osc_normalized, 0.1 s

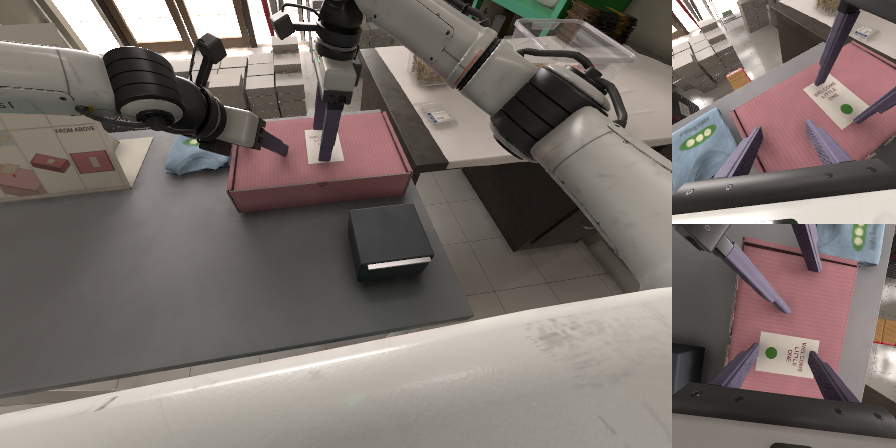R 577 -59 891, 4 17 -98, 100 -2 4, 91. L 586 64 885, 57 -31 -76, -48 -88 -1, 80. Base. Head -10 56. Camera 138 -12 1218, 55 -10 -83, -18 -98 0

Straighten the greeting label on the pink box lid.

[-0.047, -0.003, 0.001, -0.003, 0.033, 0.006, -0.42, 0.000, 0.000, 0.000, 0.000, 0.000, 0.000, -0.25, 0.000, 0.000, 0.000, 0.000, 0.000]
